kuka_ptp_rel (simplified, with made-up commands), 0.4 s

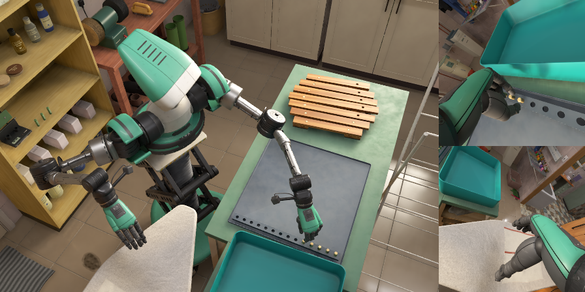R joints 106 110 -67 130 -85 82 -158, 346 -398 270, 0 0 -100, 100 0 0, 96, tips 15 -12 123, 21 106 124, 4 106 125, -12 107 122, -28 104 102. L joints 75 20 -60 60 55 -63 11, 688 85 66, -1 0 -100, -92 39 1, 9, tips 15 -30 124, 15 -64 125, 6 -44 74, -10 -40 66, -21 -39 60. Torso joints 262. Base. Camera 1050 -548 1449, -50 39 -77, 66 75 -6

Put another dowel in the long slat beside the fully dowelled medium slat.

R: PTP_REL {A1 -0.03, A2 -0.05, A3 -0.02, A4 -0.04, A5 -0.03, A6 -0.01, A7 0.01}
L: PTP_REL {A1 -0.39, A2 -0.52, A3 0.26, A4 -1.42, A5 0.52, A6 1.18, A7 -1.45}
L: GRIP(9.1)
